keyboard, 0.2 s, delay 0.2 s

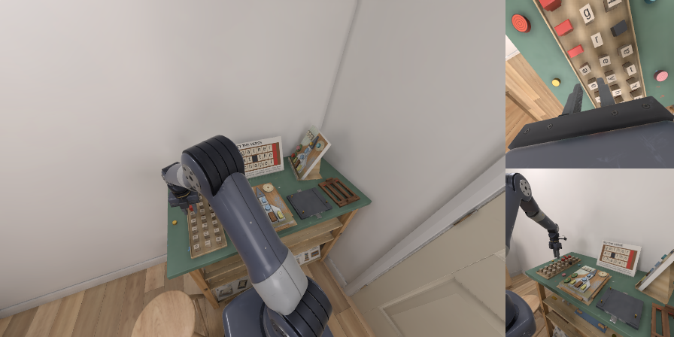R -272 627 439, 1 100 0, 98 -1 21, 30. Base. Camera 702, 0 65 76, 100 0 0

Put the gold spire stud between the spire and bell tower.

> a30 f16 s5 q3
